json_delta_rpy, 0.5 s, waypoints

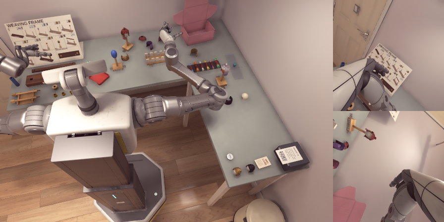R 694 -386 1099, 82 -57 -7, 56 77 29, 71, tips 9 -10 133, 16 108 136, 7 47 80, -10 43 72. L 542 339 1133, 66 -62 -43, -63 -76 14, 104, tips 9 10 133, 25 -112 135, 6 -113 135, -11 -113 131. Base. Camera -425 -256 1954, 53 -4 -85, -9 -100 -1

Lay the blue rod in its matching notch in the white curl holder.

{"right": {"position": {"x": -39.9, "y": -106.8, "z": -190.0}, "rotation": {"roll": 18.4, "pitch": 31.4, "yaw": -26.4}, "thumb": {"thumb_x": 0.0, "thumb_y": 0.3, "thumb_z": 0.1}, "index": {"index_x": -0.1, "index_y": 4.7, "index_z": -1.8}, "middle": {"middle_x": 0.0, "middle_y": -0.2, "middle_z": 0.4}, "ring": {"ring_x": 0.0, "ring_y": 0.0, "ring_z": -0.1}}, "left": {"position": {"x": 0.0, "y": 0.1, "z": 0.0}, "rotation": {"roll": 0.0, "pitch": -0.1, "yaw": 0.0}}, "base": {"forward": 0.0, "left": -0.1, "turn_left": 0.0}}
